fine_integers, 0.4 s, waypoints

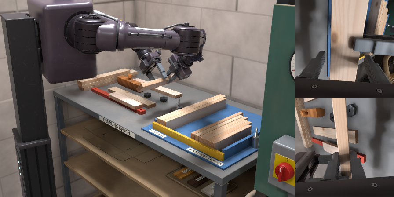R 527 70 173, -17 68 -71, 17 -69 -70, 19. L 488 82 162, 17 -69 -70, 17 -68 71, 72. Base. Camera -282 -1319 685, 42 83 -36, 89 -45 -1
52706,6986,17266,-23453,-2874,1203,1855,48834,8218,16172,23381,2884,1186,7194,0,0,0

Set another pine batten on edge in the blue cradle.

52749,6880,17311,-23435,-2876,1198,1265,48574,9332,17275,23379,2940,1200,7227,-4,-3,-3
